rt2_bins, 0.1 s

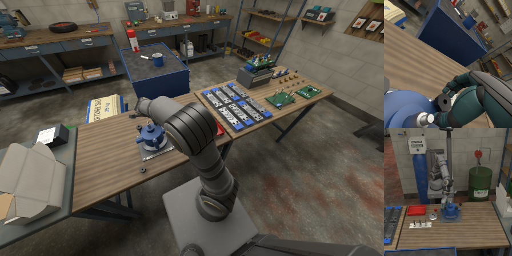R 525 83 130, -1 2 -100, 87 -50 -2, 38, tips 13 14 104, 20 64 105, 6 65 105. Base. Camera 7 125 659, 56 -28 -78, -45 -89 0

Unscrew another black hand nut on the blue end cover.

0 128 127 129 128 127 86 136 128 128 128 128 128 128 128 128 128 128 128 128
